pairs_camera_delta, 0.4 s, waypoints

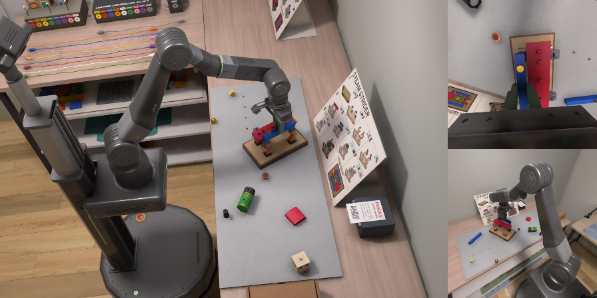R 203 -79 1830, 11 62 77, -49 -64 59, 17. Base. Camera 1548, -12 -62 -77

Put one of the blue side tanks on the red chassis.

position x=+1 y=+5 z=+5 grip=-17 | base forward=+0 left=+0 turn_left=+0.0
